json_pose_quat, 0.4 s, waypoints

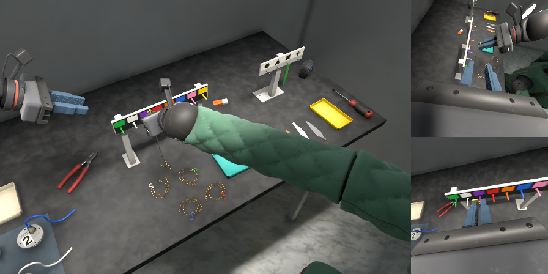R 431 499 255, 49 65 -58, 80 -60 0, 7. L 319 620 364, 58 -58 -57, -71 -71 0, 26. Camera -78 190 845, 62 19 -76, 29 -96 0
{"right": {"position": [0.431, 0.499, 0.255], "rotation": [0.206, -0.793, -0.400, -0.411], "gripper": 0.007}, "left": {"position": [0.319, 0.620, 0.364], "rotation": [0.179, 0.820, -0.339, 0.425], "gripper": 0.026}}

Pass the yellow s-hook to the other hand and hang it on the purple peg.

{"right": {"position": [0.434, 0.503, 0.190], "rotation": [0.186, -0.811, -0.367, -0.415], "gripper": 0.005}, "left": {"position": [0.318, 0.620, 0.364], "rotation": [0.179, 0.820, -0.339, 0.426]}}
